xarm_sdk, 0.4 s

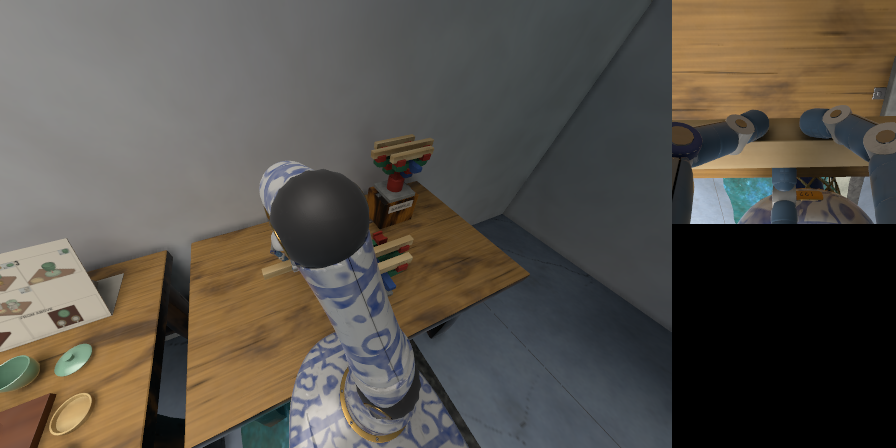R 448 71 232, 0 0 -100, -52 -85 0, 29, tips 0 -20 146, 18 10 146, -22 13 147. Base. Head -24 45. Camera 15 118 802, 65 -29 -70, -41 -91 0
arm.set_servo_cartesian([448.0, 71.3, 232.0, 180.0, 0.1, -31.5])
arm.set_gripper_position(172)
arm.move_thumb(0.0, -20.2, 146.0)
arm.move_index(18.4, 10.2, 145.8)
arm.move_middle(-22.2, 13.1, 146.9)
base.move(0.0, 0.0, 0.0)
head.move(-24.2, 44.8)

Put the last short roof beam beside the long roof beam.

arm.set_servo_cartesian([462.6, -43.8, 277.2, 179.4, 0.5, -31.8])
arm.set_gripper_position(84)
arm.move_thumb(0.0, -19.2, 146.0)
arm.move_index(14.8, 10.6, 144.8)
arm.move_middle(-14.3, 9.1, 144.9)
